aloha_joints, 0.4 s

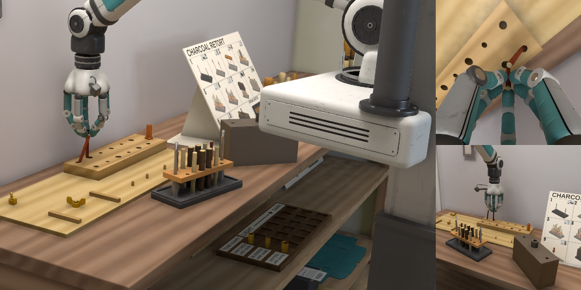R joints -8 62 64 0 54 3, 734 100 103, 0 0 -100, 100 10 0, 15, tips 0 -16 147, 14 -4 147, 9 12 147, -9 13 147, -15 -5 147. Torso joints 745. Base. Camera -531 1188 580, 60 -75 -29, -77 -64 6
[-0.147, 1.082, 1.122, 0.000, 0.934, 0.050, 0.09, 0.000, -0.016, 0.147, 0.014, -0.004, 0.147, 0.009, 0.012, 0.147, -0.009, 0.013, 0.147, -0.015, -0.005, 0.147, 0.745, 0.000, 0.000, 0.000]

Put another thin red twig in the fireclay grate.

[-0.147, 1.083, 1.121, 0.000, 0.935, 0.050, 0.00, 0.000, -0.008, 0.147, 0.007, -0.002, 0.147, 0.004, 0.006, 0.147, -0.004, 0.006, 0.147, -0.007, -0.002, 0.147, 0.745, 0.000, 0.000, 0.000]
